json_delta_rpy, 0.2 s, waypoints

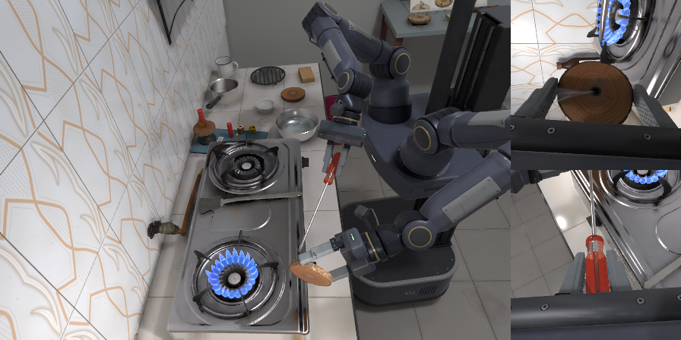R 385 294 269, 36 57 -73, 85 -53 0, 25. L 484 545 228, 94 6 -35, -35 1 -94, 92. Base. Camera 569 955 932, 1 -73 -69, -99 8 -11

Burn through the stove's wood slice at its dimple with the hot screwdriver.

{"right": {"position": {"x": 46.6, "y": -21.6, "z": -15.2}, "rotation": {"roll": -1.4, "pitch": 1.0, "yaw": -2.0}, "grip": 0.00}, "left": {"position": {"x": 0.5, "y": 0.3, "z": -0.1}, "rotation": {"roll": -0.1, "pitch": 0.0, "yaw": 0.0}, "grip": 0.75}, "base": {"forward": -0.1, "left": 0.0, "turn_left": 0.0}}
